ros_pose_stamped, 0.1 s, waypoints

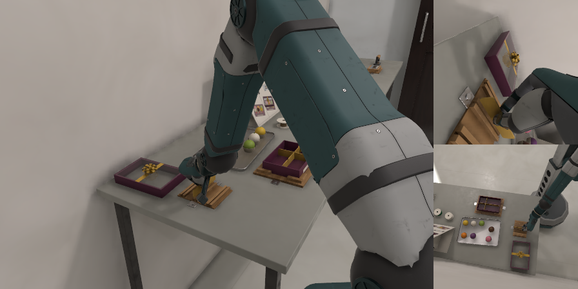R 282 -583 42, -23 -48 -85, 79 -60 12, 0, tips 15 39 125, 17 52 126, 7 44 68. Base. Camera 234 205 548, 0 -90 -44, -100 1 -3
pose: {position: {x: 0.2818, y: -0.5832, z: 0.0419}, orientation: {x: 0.868, y: 0.414, z: -0.213, w: 0.174}}
gripper: {position: 0.0000}
thumb: {thumb_x: 0.0152, thumb_y: 0.0395, thumb_z: 0.1245}
index: {index_x: 0.0165, index_y: 0.0519, index_z: 0.1255}
middle: {middle_x: 0.0066, middle_y: 0.0436, middle_z: 0.0684}
base: {forward: 0.0000, left: 0.0000, turn_left: 0.000}

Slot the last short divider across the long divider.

pose: {position: {x: 0.2820, y: -0.5831, z: 0.0982}, orientation: {x: 0.868, y: 0.414, z: -0.211, w: 0.173}}
thumb: {thumb_x: 0.0162, thumb_y: 0.0478, thumb_z: 0.1218}
index: {index_x: 0.0176, index_y: 0.0437, index_z: 0.1226}
middle: {middle_x: 0.0066, middle_y: 0.0436, middle_z: 0.0654}
